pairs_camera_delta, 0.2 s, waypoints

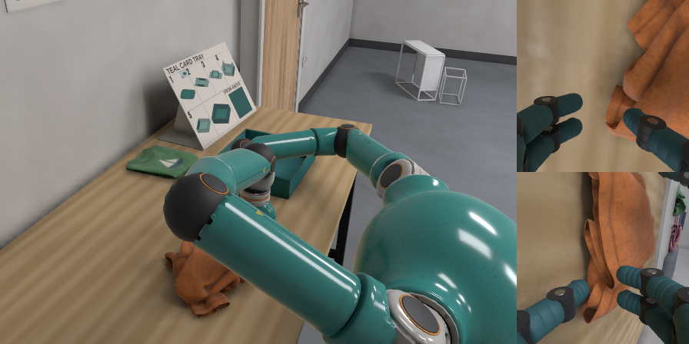R -109 139 1176, -30 83 -48, -4 -51 -86, 22, tips 0 -20 146, 12 19 147, -12 19 146. L -13 183 1049, -5 87 49, -96 -18 23, 33, tips 0 26 146, 12 -25 147, -12 -25 146. Base. Camera 1548, 3 -87 -48

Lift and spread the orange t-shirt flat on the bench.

R: position x=-4 y=+25 z=-3 rotation rx=+2.0 ry=-6.1 rz=+10.8 grip=+1 thumb thumb_x=+0 thumb_y=+0 thumb_z=+0 index index_x=+0 index_y=+0 index_z=+0 middle middle_x=+0 middle_y=+1 middle_z=+0 | L: position x=+0 y=+0 z=-1 grip=-1 thumb thumb_x=+0 thumb_y=+0 thumb_z=+0 index index_x=+0 index_y=+0 index_z=+0 middle middle_x=+0 middle_y=+0 middle_z=+0 | base forward=+0 left=+0 turn_left=+0.0
